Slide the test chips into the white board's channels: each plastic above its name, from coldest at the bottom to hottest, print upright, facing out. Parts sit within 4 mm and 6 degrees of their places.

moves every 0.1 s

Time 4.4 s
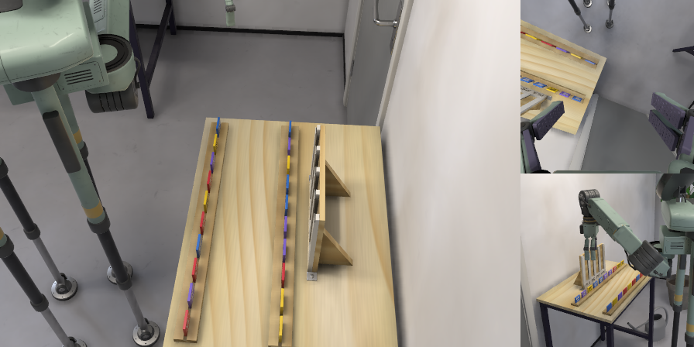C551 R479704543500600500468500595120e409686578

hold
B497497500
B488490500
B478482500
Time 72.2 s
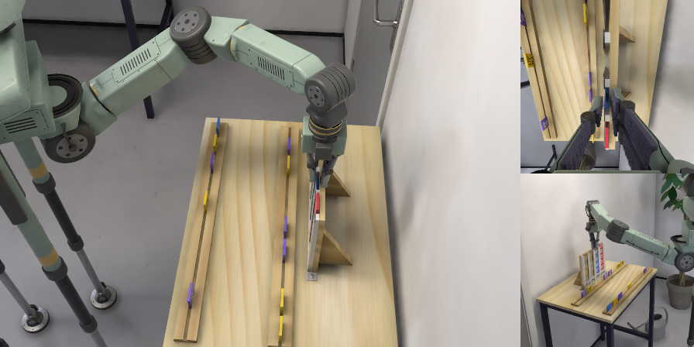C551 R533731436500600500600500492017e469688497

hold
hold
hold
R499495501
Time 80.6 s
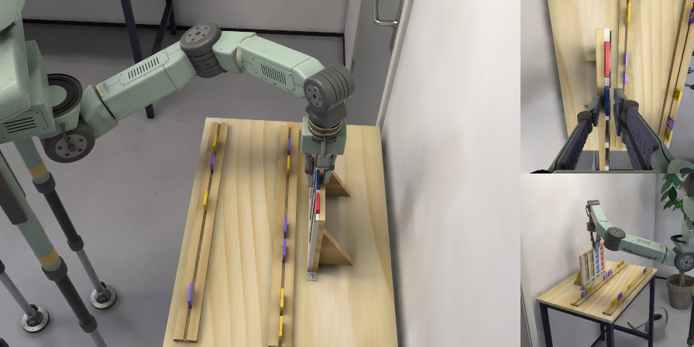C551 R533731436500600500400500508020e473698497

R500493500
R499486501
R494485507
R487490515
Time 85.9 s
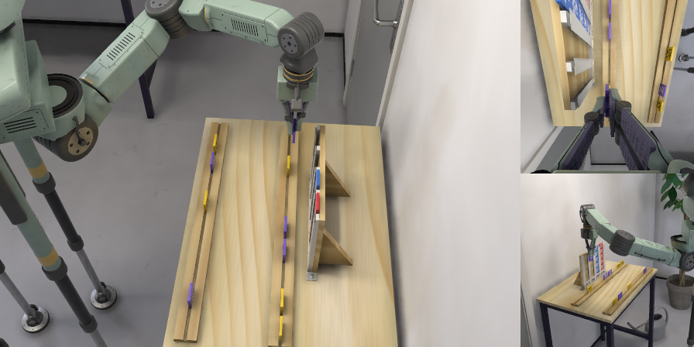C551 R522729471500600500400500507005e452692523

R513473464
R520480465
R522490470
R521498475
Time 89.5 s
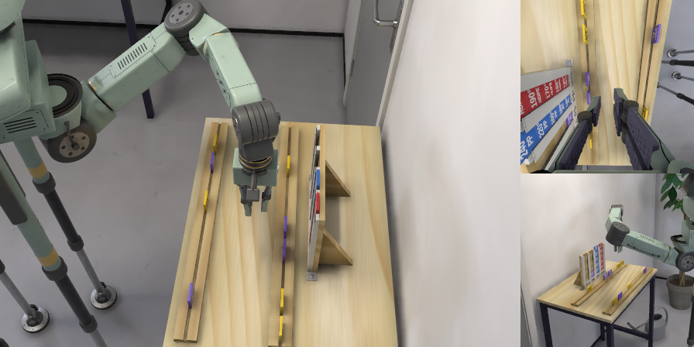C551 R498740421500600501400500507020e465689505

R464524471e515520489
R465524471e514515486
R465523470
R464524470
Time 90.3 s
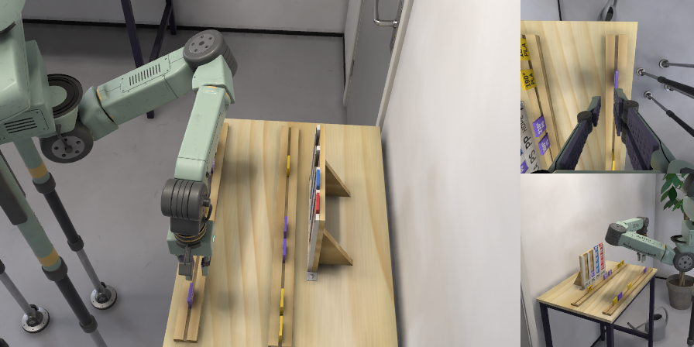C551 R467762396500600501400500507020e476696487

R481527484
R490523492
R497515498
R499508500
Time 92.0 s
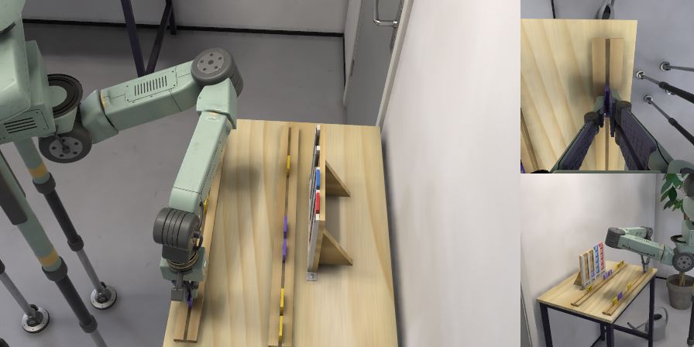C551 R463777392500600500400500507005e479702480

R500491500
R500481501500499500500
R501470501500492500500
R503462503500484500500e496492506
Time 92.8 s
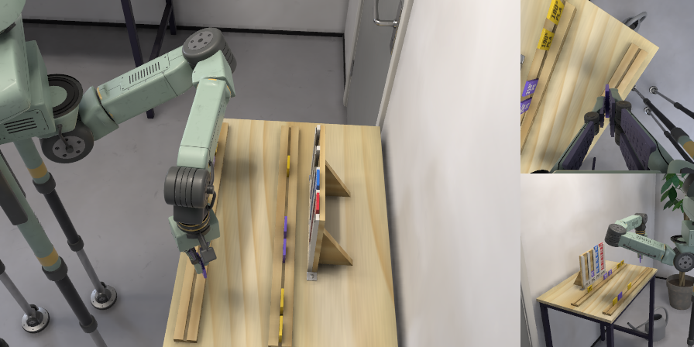C551 R473753400500600500413500451005e475696490

R537476531500457500500
R537476531500456500500e483485525
R537476531501455500500e489496519
R536477531501457500500e491497515
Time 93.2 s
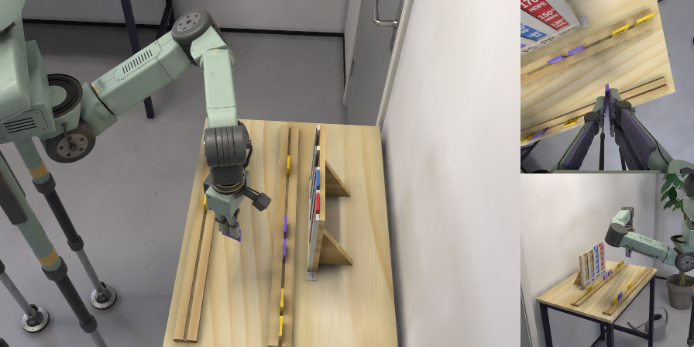C551 R489742413500600500463500407005e469693501

R538477531501456500500
R538475532500456500500
R538476532500456499500e489487507
R537478531501457499500e496497504
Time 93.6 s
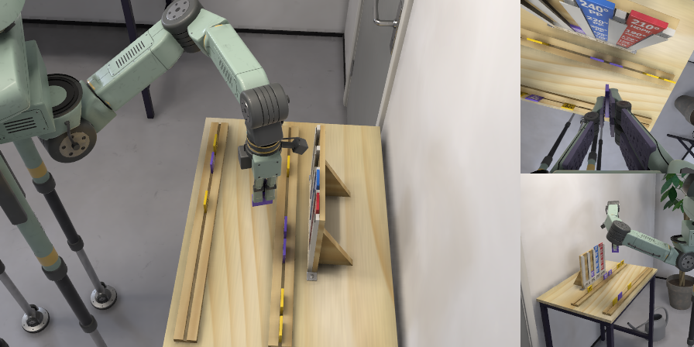C551 R505731427500600499528499404005e463687506

R538478531501456500500e497495500
R537479530500457500500e495489497
R537481531501457499500
R537485531501457499500
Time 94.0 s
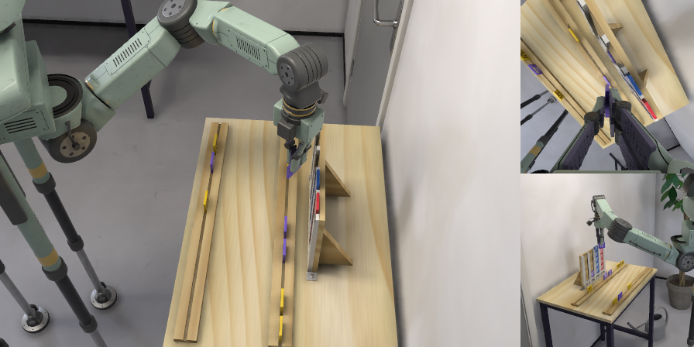C551 R522722442499600500582500443005e462684505

R533493527501460499500
R527500521500465499500
R515507512500479499500
R506511505501490500500
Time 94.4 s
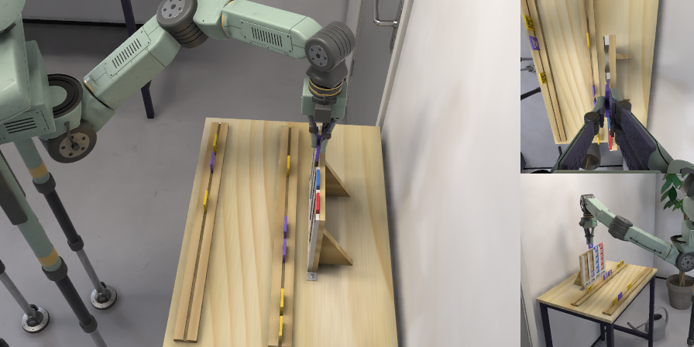C551 R533721451500600500599500490005e462682502

R502508501
hold
hold
R500504499
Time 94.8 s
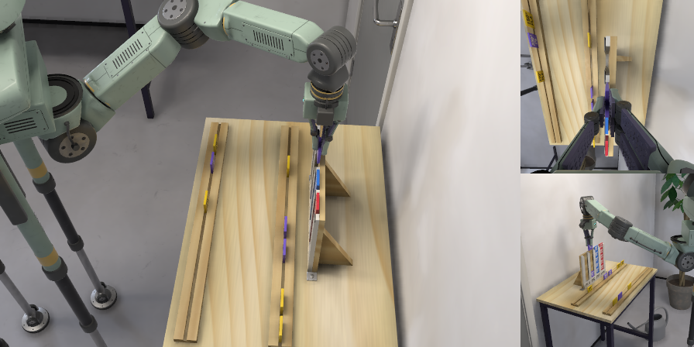C551 R534723451500600500600500493005e463682502

R500509499
R500513500
R500514500
R501513500
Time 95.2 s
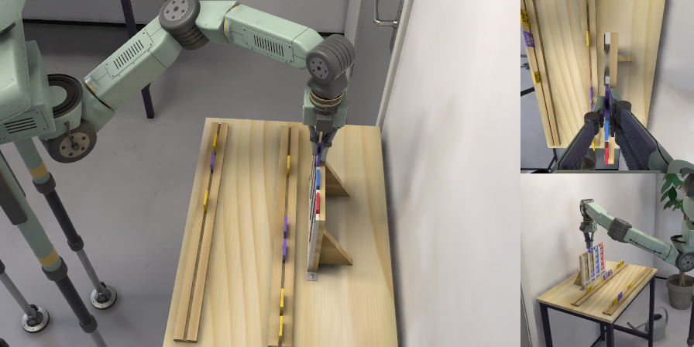C551 R534728451500600501600500492005e463684504

R500511500499500500514
R500507500
hold
hold
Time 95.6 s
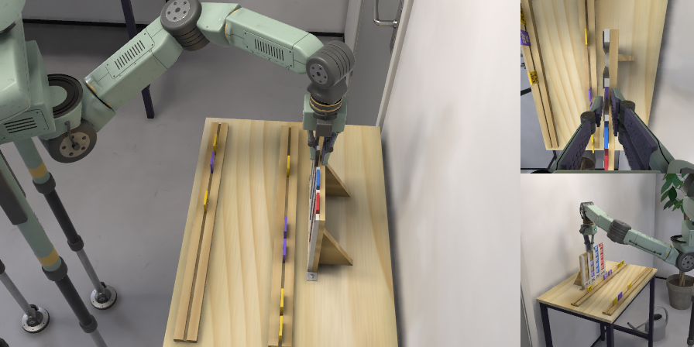C551 R534731451500600500600500492017e463686505

hold
hold
hold
hold
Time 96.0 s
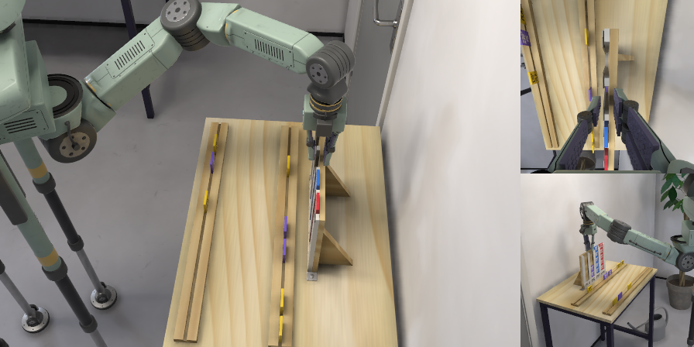C551 R534731451500600500600500492020e463686505

R500492500
R498485499
R492485497e499500501
R483490495e499505507
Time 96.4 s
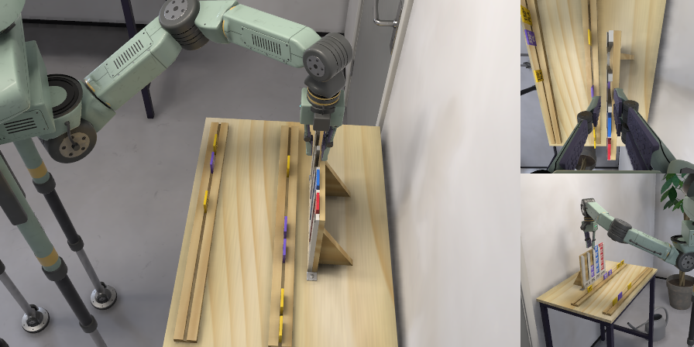C551 R532726450500600500600500492020e463685504

R471497490e493502514
R460503485e488497516
R461511480e490497512
R470518476e498500503
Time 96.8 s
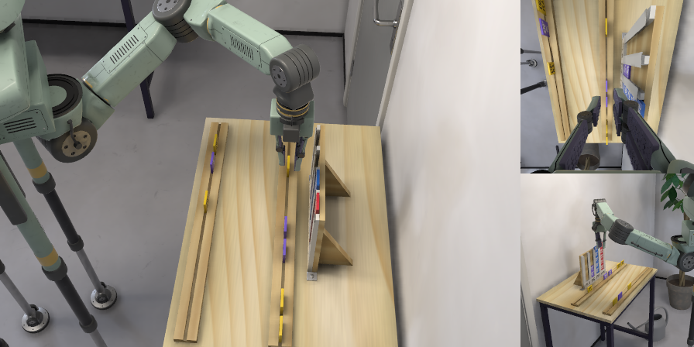C551 R516728443501600500600499492020e459685510

R484527470e508506494
R496535466500499501500e517511485
R503539465e520515481
R505541467
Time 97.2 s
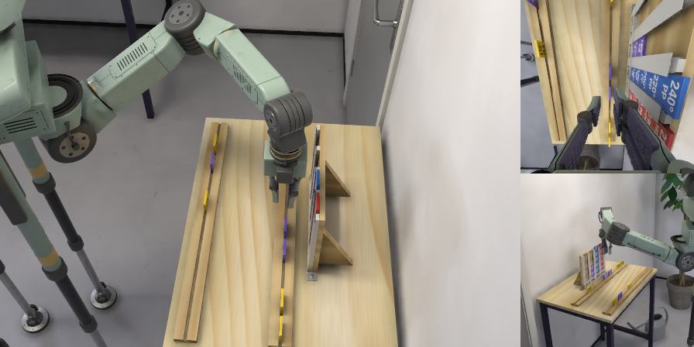C551 R515744428500600500600500493020e465689505

R505545474
R503547482
R502546489
R502539495
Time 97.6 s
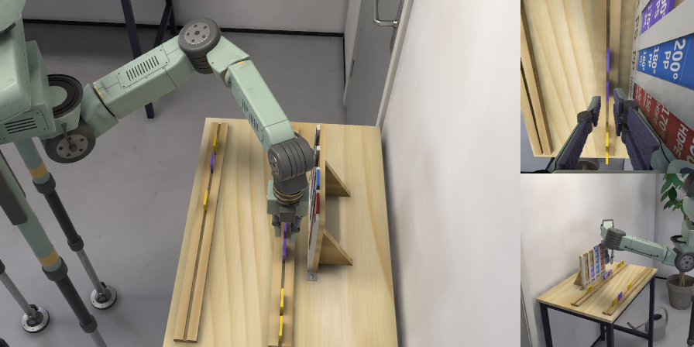C551 R516764421499600500600501493020e471697499

R501528499
R500518500
R499508500
R500502500
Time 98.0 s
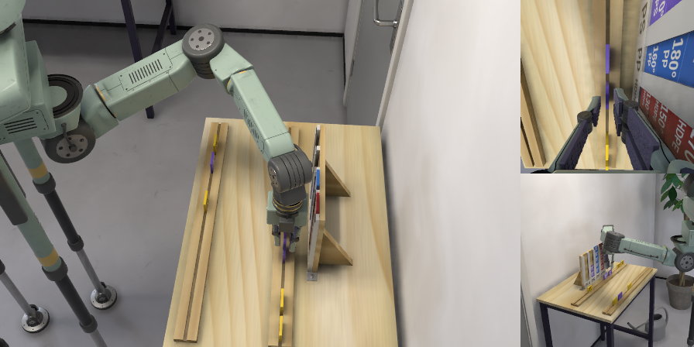C551 R516771421500600500600500493020e473701500

hold
hold
R500509500
R500517500
R500516500
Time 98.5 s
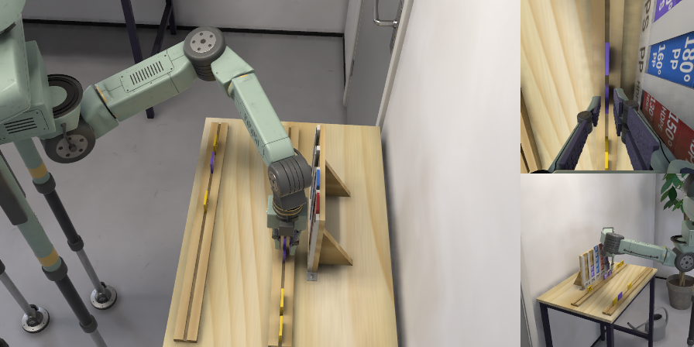C551 R516776421500600500600500493020e473703500

R500510500
R500505500
hold
hold
R500500500500500499480
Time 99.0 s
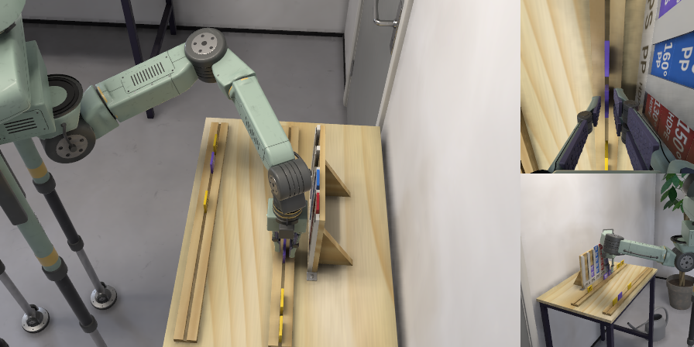C551 R516777421500600500600500493020e474704500

hold
hold
hold
hold
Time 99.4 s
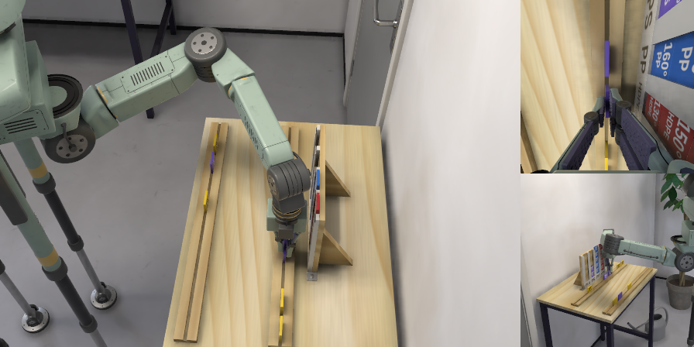C551 R516777421501600500600500493006e473704500

hold
hold
hold
R500495500
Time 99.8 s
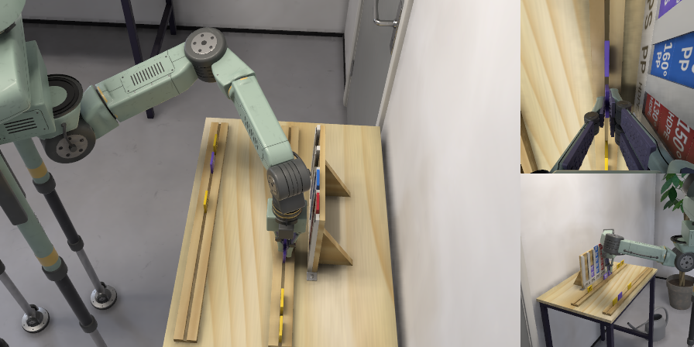C551 R516777421500600500600500493005e473704500

R500487500
R498475500
R496462500e495485501
R494455503
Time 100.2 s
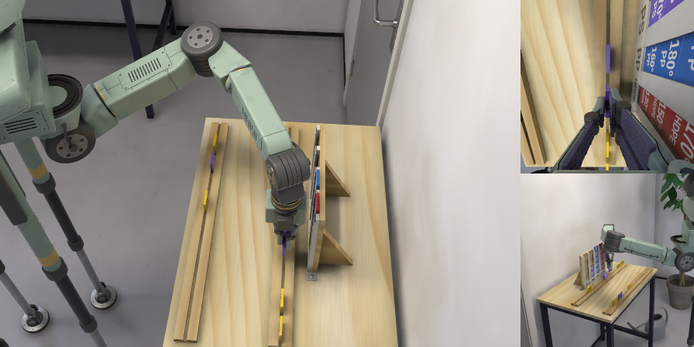C551 R515767421501600500600499493005e472699500

R495452507500500501500
R499453513
R504456520
R507457526
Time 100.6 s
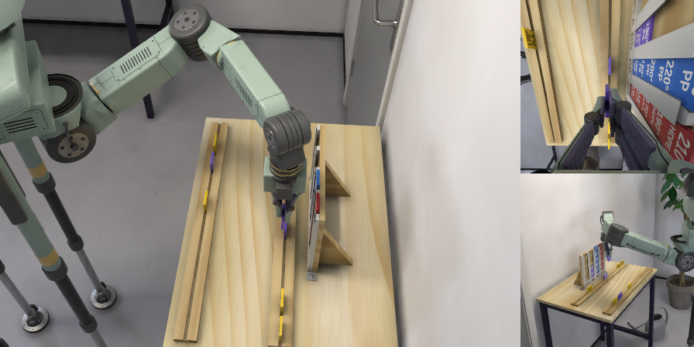C551 R515746427500600500600500493005e466690503

R509460529
R512461530
R515462531
R520465530
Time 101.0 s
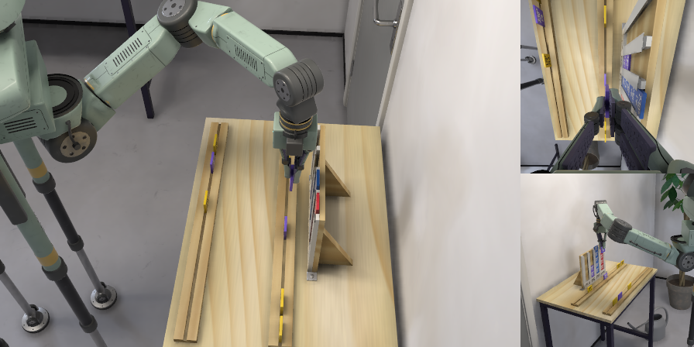C551 R520728440500600500600500493005e461684507

R525473527e502498495
R528483522501501500500
R527495517
R520504510
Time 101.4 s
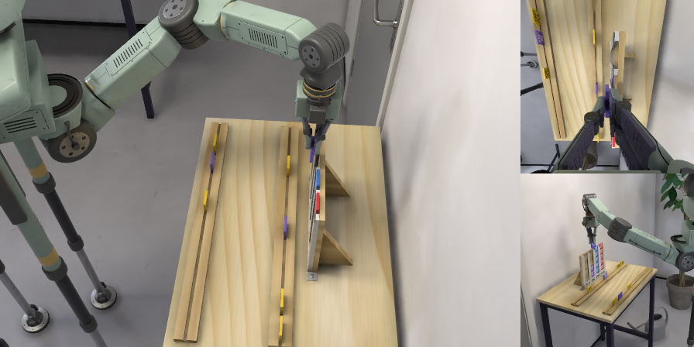C551 R531720450499600500600501492005e463684503

R510510505
R504510501500500499500
hold
hold
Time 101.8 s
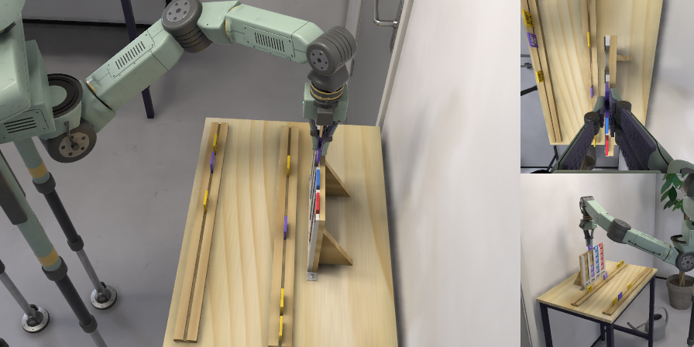C551 R534723451500600500600500492005e464686503

R500500500
hold
R500502500
R500506500
R501510500
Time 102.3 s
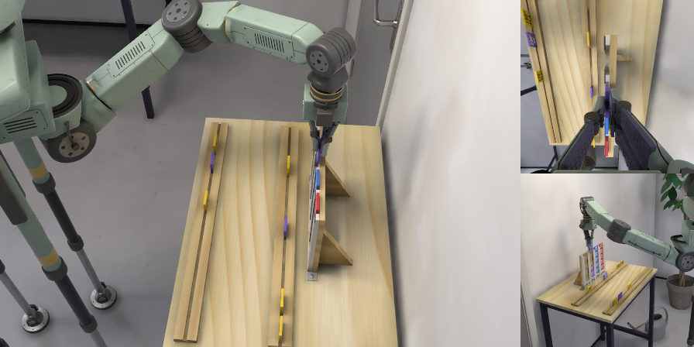C551 R534724451500600500600500492005e464686504

R501513500
R500514501
R500513501
R500509500500500500514
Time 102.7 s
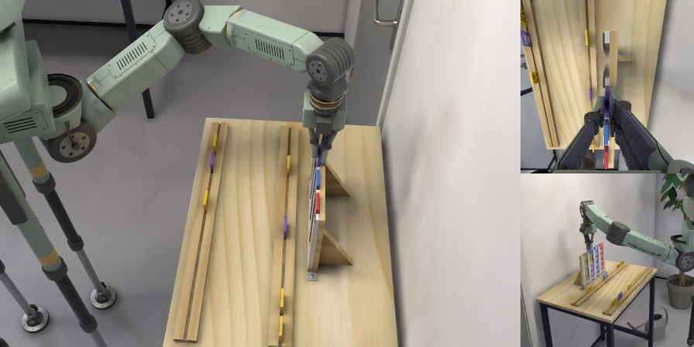C551 R534730451500600500600500492005e464689506

hold
hold
hold
hold
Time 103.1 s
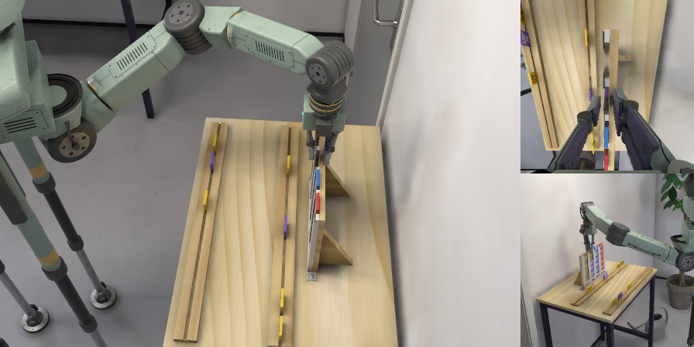C551 R534731451500600500600500492020e464689506

hold
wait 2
R498495501
R495491503
R485493511
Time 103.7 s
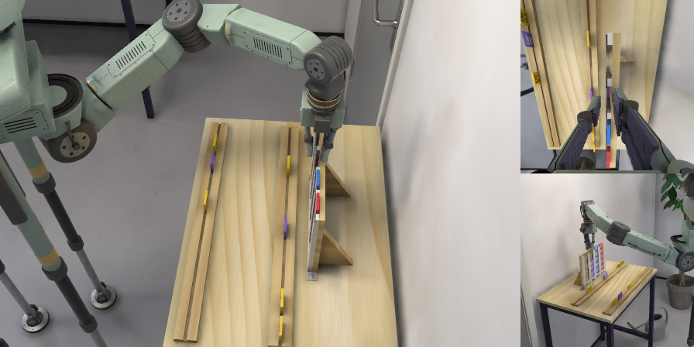C551 R532729452500600500600500492020e464688506

R474499519
R465506525
R460511527
R459518526
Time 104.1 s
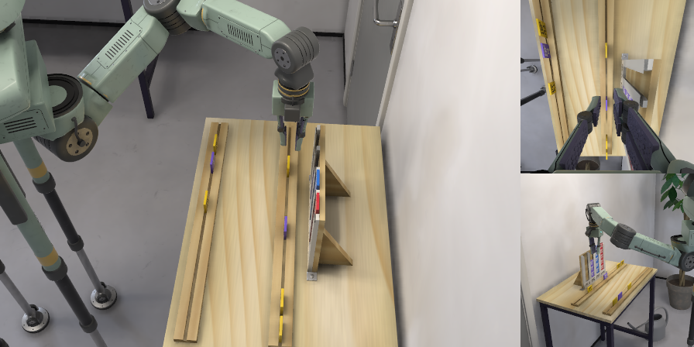C551 R517732463501600500600499492020e452687520

R459523524e468511535
R461525521
R461527521
R462527521
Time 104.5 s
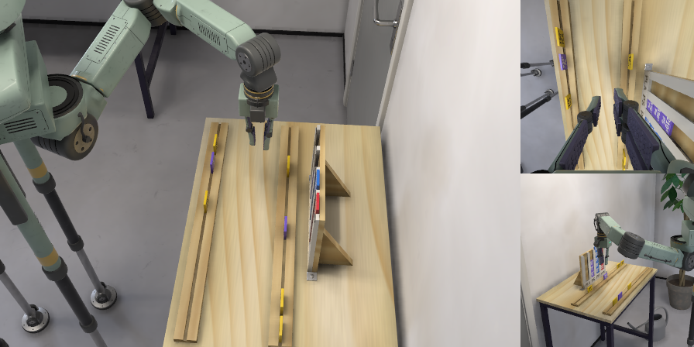C551 R499743473501600500600499492020e437691535

R461528521
R461527521
R462527520
R462528520e462519519
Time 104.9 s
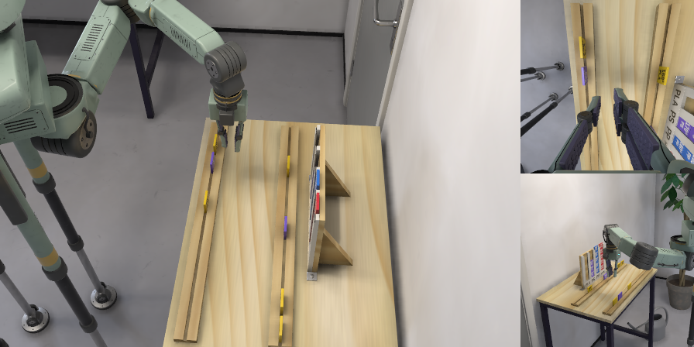C551 R482755482501600500600499492020e420697545

R465528519e463519516
R471529516e469518512
R480528511
R489524506
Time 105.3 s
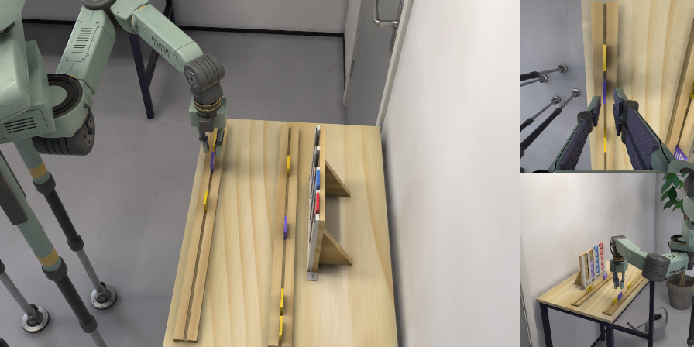C551 R471768488500600500600500492020e407705551

R496516502
R499507500
hold
hold
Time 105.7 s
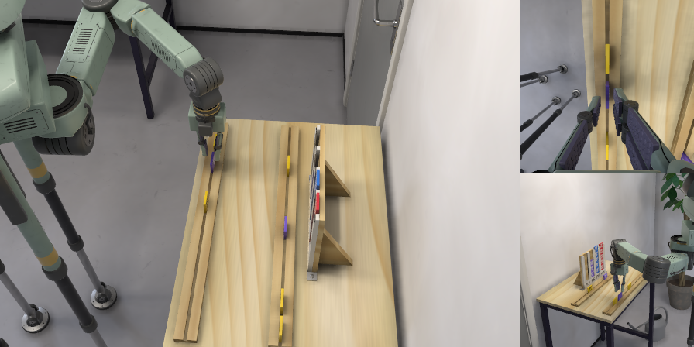C551 R470771488500600500600500492020e406707551

R500509500
R501517500
R501515500
R500510500500500500480
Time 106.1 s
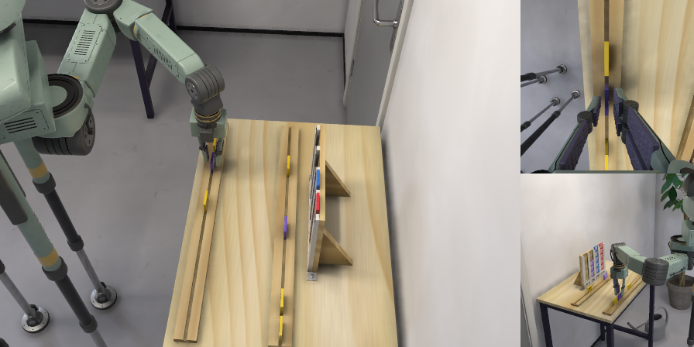C551 R471776488500600500600500492020e407709552

hold
R500501500
R500500500
hold
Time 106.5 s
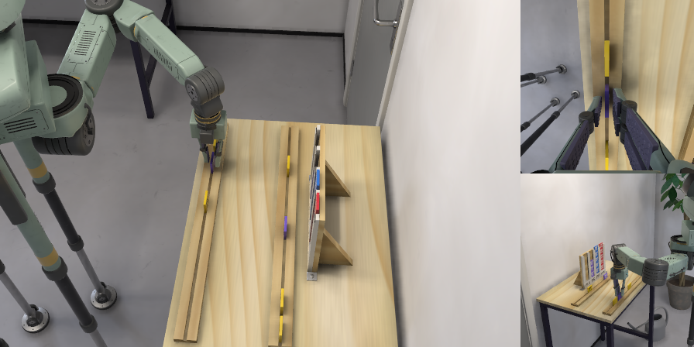C551 R471777488500600500600500492014e407710552

hold
hold
hold
R500498500
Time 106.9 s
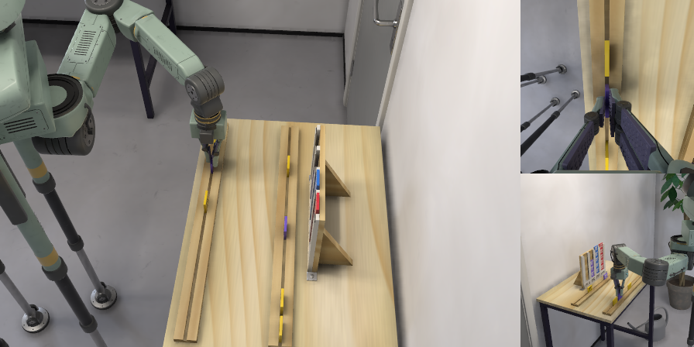C551 R470777488500600500600500492005e407710552

R500491500
R500482500500501500500
R500471500500508500500
R502462499500518500500e501492498
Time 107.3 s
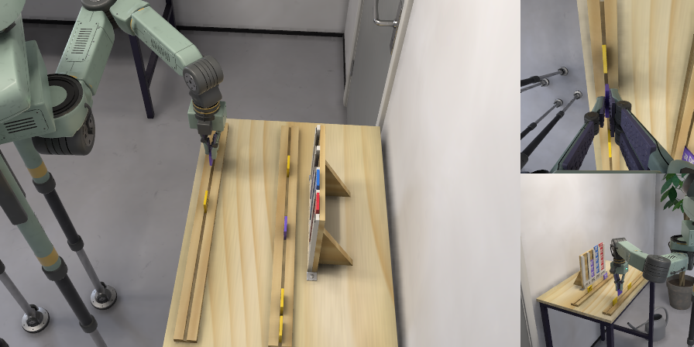C551 R471767488500600500599500484005e406706551

R512460494500532500500
R523461487500544500500
R532465482500549501500
R537469480500550500500
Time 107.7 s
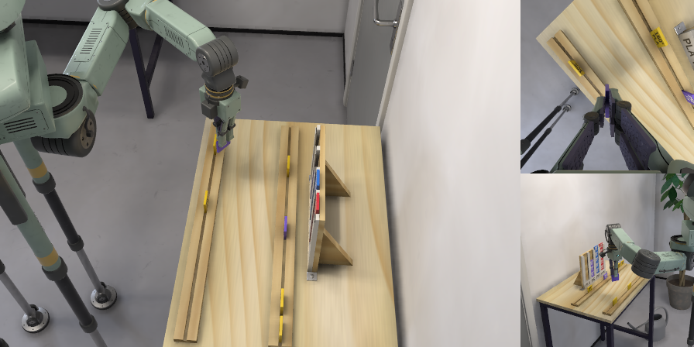C551 R481751482500600500568500427005e417704548

R539472479500550500500e545488480
R539473478501550499500e542485477
R540472478500550499500e543492476
R539473479500549499500e536486474
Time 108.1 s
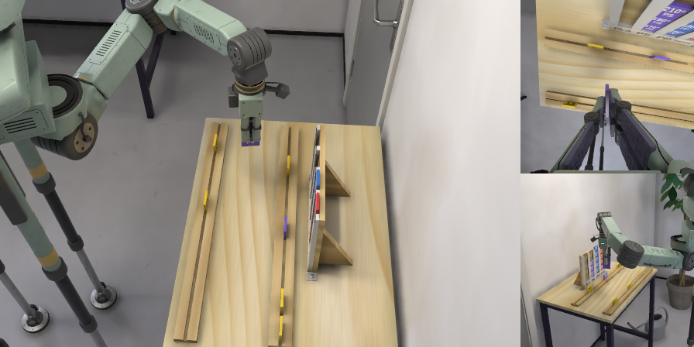C551 R499738473499600500500500400005e437700539

R540473478500550499500e535484470
R539472478500550499500
R539474478500549499500
R540476477500550499500e531488463
